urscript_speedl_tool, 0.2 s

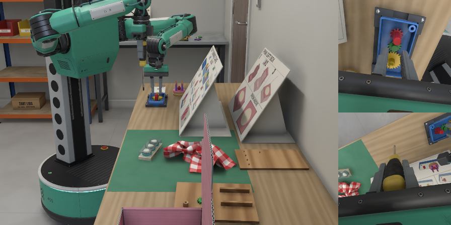R -110 315 1581, -1 100 0, 25 1 97, 29. L -63 524 1776, 0 100 1, -100 0 3, 23. Base. Camera 582, 0 34 94, 100 1 0

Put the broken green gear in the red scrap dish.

speedl(in_tool([0.000, 0.000, 0.000, 0.00, 0.00, 0.00]), a=5) # right
rq_move(253) # right
speedl(in_tool([0.001, -0.002, 0.098, 0.00, 0.00, 0.00]), a=5) # left
rq_move(201) # left
set_base([0.000, 0.000, 0.00])
